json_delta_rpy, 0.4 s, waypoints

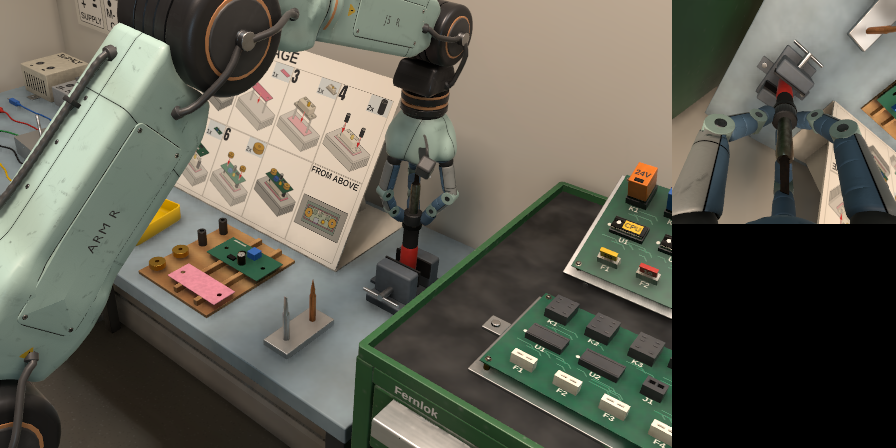R 553 115 141, 1 0 -100, -37 93 0, 16, tips 0 -18 147, 10 14 146, -12 6 145. Base. Camera -32 -481 641, 51 67 -54, 81 -59 3

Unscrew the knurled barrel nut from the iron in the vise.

{"arm": {"position": {"x": -2.7, "y": -2.3, "z": 0.2}, "rotation": {"roll": 0.4, "pitch": 0.3, "yaw": 44.9}, "grip": 0.01, "thumb": {"thumb_x": -1.0, "thumb_y": 14.2, "thumb_z": -7.0}, "index": {"index_x": -9.9, "index_y": -26.2, "index_z": -11.7}, "middle": {"middle_x": 12.8, "middle_y": 0.7, "middle_z": -6.0}}, "base": {"forward": -0.1, "left": -0.1, "turn_left": 0.0}}
